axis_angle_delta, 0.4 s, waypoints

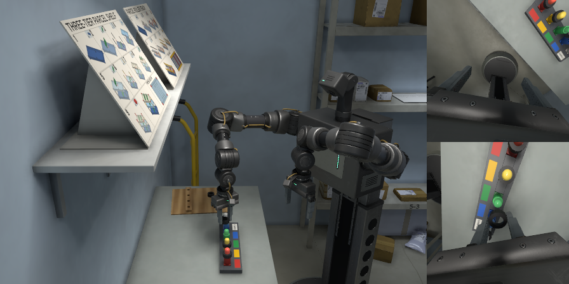R 529 -152 135, 0 0 -100, 100 1 0, 37. L 369 117 286, 0 0 -100, 0 -100 0, 110. Base. Camera 1267 1041 1060, -46 -80 -37, -87 50 -1

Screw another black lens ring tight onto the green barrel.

right position: 0.5 2.2 -0.9; rotation: 0.01 0.00 1.00 4.9; gripper: 3.1
left position: 0.0 0.0 0.0
base: 0.0 0.0 0.0
